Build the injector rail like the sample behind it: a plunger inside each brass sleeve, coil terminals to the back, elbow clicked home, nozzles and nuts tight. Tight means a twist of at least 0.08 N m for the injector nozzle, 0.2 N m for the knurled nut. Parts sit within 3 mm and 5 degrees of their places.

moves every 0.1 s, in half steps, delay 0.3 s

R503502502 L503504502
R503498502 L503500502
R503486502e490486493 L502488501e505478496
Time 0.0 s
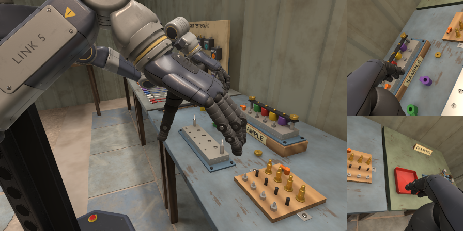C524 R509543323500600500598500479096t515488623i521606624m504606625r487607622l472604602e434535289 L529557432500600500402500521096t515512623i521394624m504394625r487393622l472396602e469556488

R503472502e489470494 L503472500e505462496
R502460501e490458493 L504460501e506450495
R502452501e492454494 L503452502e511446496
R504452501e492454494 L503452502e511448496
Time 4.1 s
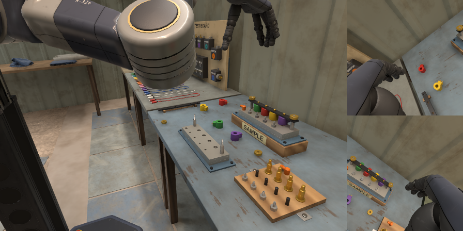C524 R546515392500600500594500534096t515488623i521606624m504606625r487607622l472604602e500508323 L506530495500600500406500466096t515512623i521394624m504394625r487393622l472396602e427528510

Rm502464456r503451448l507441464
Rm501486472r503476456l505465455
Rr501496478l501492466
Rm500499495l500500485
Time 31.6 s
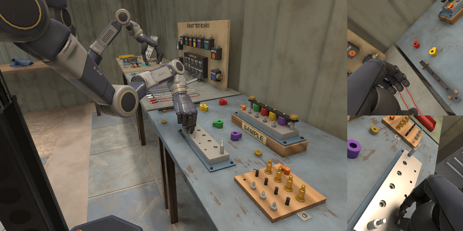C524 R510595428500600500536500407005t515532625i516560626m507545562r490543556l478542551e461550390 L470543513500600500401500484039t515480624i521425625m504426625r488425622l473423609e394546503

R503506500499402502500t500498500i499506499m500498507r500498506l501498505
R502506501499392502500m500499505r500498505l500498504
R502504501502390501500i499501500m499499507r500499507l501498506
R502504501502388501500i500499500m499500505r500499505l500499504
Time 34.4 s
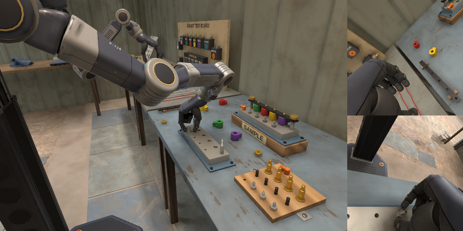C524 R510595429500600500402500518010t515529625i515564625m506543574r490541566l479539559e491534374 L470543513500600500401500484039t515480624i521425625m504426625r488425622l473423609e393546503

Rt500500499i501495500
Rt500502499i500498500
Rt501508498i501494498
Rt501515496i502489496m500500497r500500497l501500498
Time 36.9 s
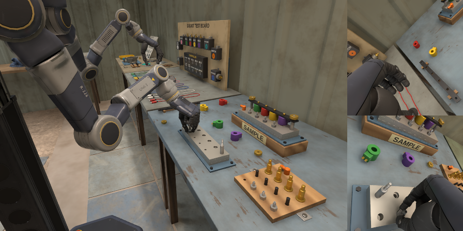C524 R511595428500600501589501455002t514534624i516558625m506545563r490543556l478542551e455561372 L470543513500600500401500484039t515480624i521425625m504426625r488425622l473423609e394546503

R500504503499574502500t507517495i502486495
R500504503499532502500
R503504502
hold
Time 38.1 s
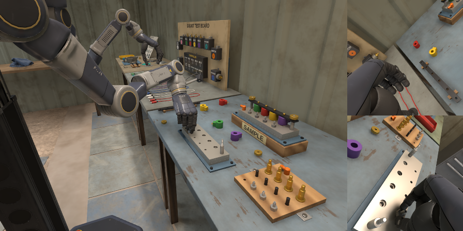C524 R510595428500600500538500408005t516532625i516560626m506545563r490543556l478542551e461551389 L470543513500600500401500484039t515480624i521425625m504426625r488425622l473423609e394546503

R502506501500392500500m500500505r500498507l501498506
R502506501500388500500i499503500m500500503l500499503
R502506501500388500500m500499504r500500504l500500503
R502506501500388500500r500500502l500500502
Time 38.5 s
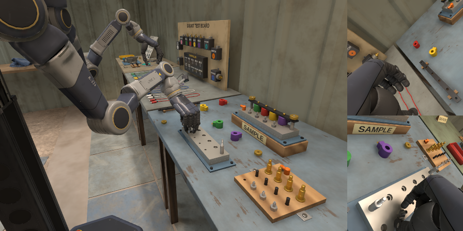C524 R511595429500600500587501451011t515528625i515565625m506544568r490541560l478541554e456560374 L470543513500600500401500484039t515480624i521425625m504426625r488425622l473423609e394546503

R502506501500390500500m500499504r500500502
R503506500500392500500i500499500e468510446
R504504501501394498500m500501502r500500502l501500501e495504449
R503504502503394500500e520496455
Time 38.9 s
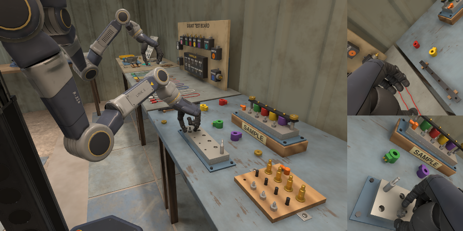C524 R511595429499600500595501531012t515528625i515567625m507543572r490541564l478540558e447566359 L470543513500600500401500484039t515480624i521425625m504426625r488425622l473423609e394546503

R502506501502394501500i500498500
R503506500500392500500l500499501
R502506501500388500500e573474489
R503506500500388503500
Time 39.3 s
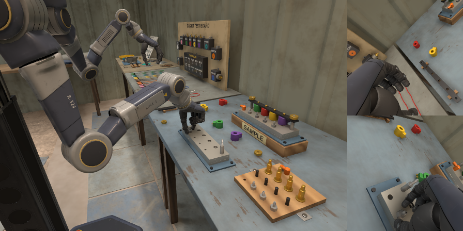C524 R511595429500600500545500589012t515528625i515566625m507543574r490541566l479540559e454564351 L470543513500600500401500484039t515480624i521425625m504426625r488425622l473423609e394546503

R501506498500388503500t500501500
R502506501502386501500
R503506500500388500500e581436542
R506508499500388500500
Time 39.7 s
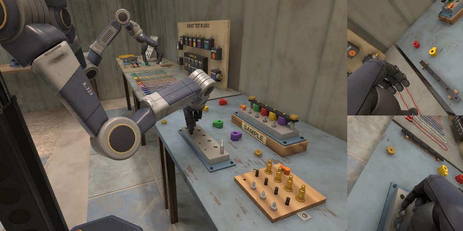C524 R510595429500600500464500593011t515528625i515565625m507543574r490541566l478539560e474555353 L470543513500600500401500484039t515480624i521425625m504426625r488425622l473423609e393546503

R506508502500388500500
R509508504500414500500
R510508503499458502500t499499500
hold
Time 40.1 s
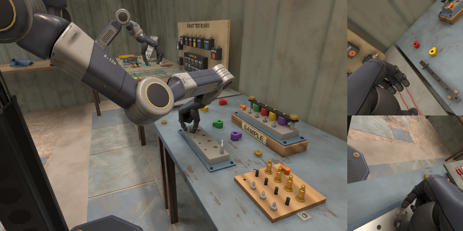C524 R510595429500600500406500535010t516529624i515565625m507544574r490541566l479539559e490538368 L470543513500600500401500484039t515480624i521425625m504426625r488425622l473423609e393546503

hold
R507506500
hold
hold
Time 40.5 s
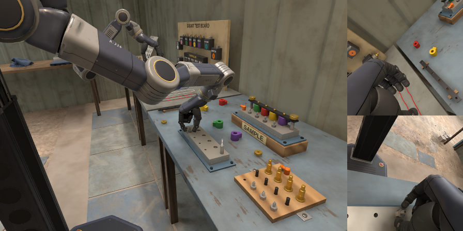C524 R510595429500600500402500517010t515529624i515565625m507544574r490541566l479539560e492533374 L470543513500600500401500484039t515480624i521425625m504426625r488425622l473423609e393546503

Rt501505500i501495500
Rt500505500
Rt500505500
Rt500501500i500495500
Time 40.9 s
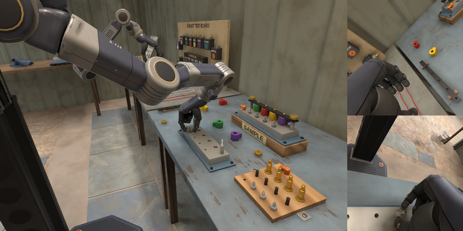C524 R510595429500600500402500518010t515529624i515564625m507544574r490541566l479539560e492534374 L470543513500600500401500484039t515480624i521425625m504426625r488425622l473423609e393546503

Rt500500499i500496500
Ri500495500
R508508503t501509497i501493497r500500499l500500499
Rt502519495i503486494m500500497r500500497l501500498
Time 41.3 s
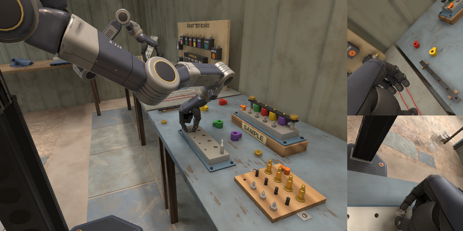C524 R510595429500600500402500518005t515532624i516558626m507544574r490541566l479539560e492534374 L470543513500600500401500484039t515480624i521425625m504426625r488425622l473423609e393546503

Rt503525491i504480490l501500497
Rm500500497r500500497
R506506502500522500500t502522492m500500497r500500497l501500497
R504506501500564500500m500500497r500500497
R503506500500592500500t503522492m500500497r500500497l500501498
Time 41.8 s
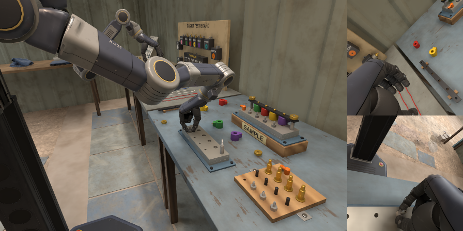C524 R510595429500600500402500518001t515535624i517557625m507544571r490541563l479539557e492534374 L470543513500600500401500484039t515480624i521425625m504426625r488425622l473423609e393546503

R503506500500602500500t505522492m500500497r500500497l500500498e434584401
R504506501502604501500
R504506501502604501500t509522492m500500497r500501497l500501498
R504506501500604500500
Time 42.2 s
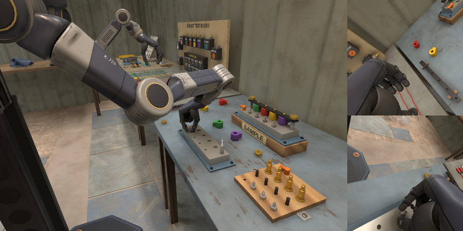C524 R510595429500600499428501570000t511535624i518557625m507544567r490540560l479540554e484546358 L470543513500600500401500484039t515480624i521425625m504426625r488425622l473423609e393546503

R504506501500604500500
R504506501500604500500t509522492m500501498r499501498l500501499
R503506500500604500500
R503504500500596500500
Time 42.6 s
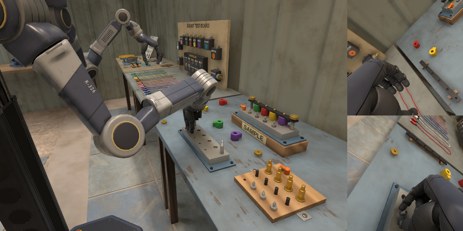C524 R511595429500600500498500600000t512535624i518557625m507544565r491541557l479540552e466559349 L470543513500600500401500484039t515480624i521425625m504426625r488425622l473423609e393546503

R503504500500584500500t510522492r500501499l500501499
R503504500500574500500
R504504498500570500500
R503504500500570500500
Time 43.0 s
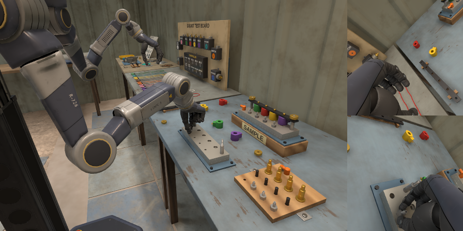C524 R511595429499600500563501577001t513535624i518557625m507545563r490542556l478541551e452565351 L470543513500600500401500484039t515480624i521425625m504426625r488425622l473423609e393546503

R501504498498570499500
R502504501498554499500
R502504501498526499500
R502504501500508500500
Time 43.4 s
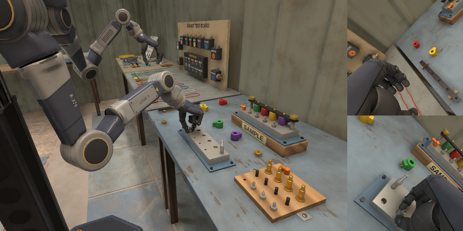C524 R511595428499600500594500535001t516535624i518558625m507545563r490543556l478542551e451565354 L470543513500600500401500484039t515480624i521425625m504426625r488425622l473423609e393546503

hold
hold
R502504501500518500500
R502504501500538500500
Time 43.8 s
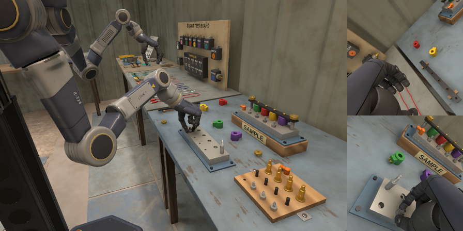C524 R511595428500600500597500523001t517535624i518558625m507545563r490543556l478542551e452564355 L470543513500600500401500484039t515480624i521425625m504426625r488425622l473423609e394546503

R502504501499546502500
R502504501499542502500e517494517
R502504501500526500500
hold
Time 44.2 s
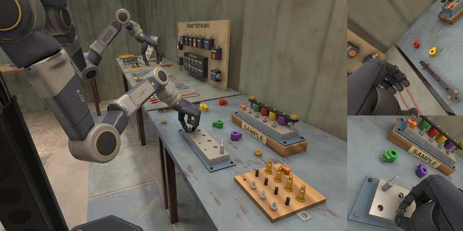C524 R511595428500600500600500501001t517535624i518558625m507545563r490543556l478542551e455563359 L470543513500600500401500484039t515480624i521425625m504426625r488425622l473423609e393546503

R502504501500502500500
hold
R503504502500504500500
R503504502499520502500
